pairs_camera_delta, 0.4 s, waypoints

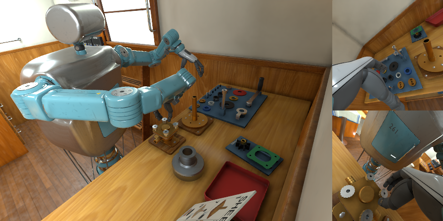R -8 35 790, 10 84 53, -87 -19 47, 32, tips 15 23 125, 24 70 125, 6 70 125. L 137 -204 959, 9 84 53, -94 -9 31, 96, tips 15 12 123, 21 -106 124, 4 -106 125. Base. Camera 1397, -9 -84 -54

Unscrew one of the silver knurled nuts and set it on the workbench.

R: position x=+0 y=+5 z=+4 rotation rx=+4.2 ry=+32.8 rz=+20.8 grip=-11 thumb thumb_x=+0 thumb_y=+7 thumb_z=+0 index index_x=+0 index_y=-4 index_z=+0 middle middle_x=+0 middle_y=-4 middle_z=+0 | L: position x=+0 y=+0 z=+0 rotation rx=+0.1 ry=+0.0 rz=+0.0 | base forward=+0 left=+0 turn_left=+0.0
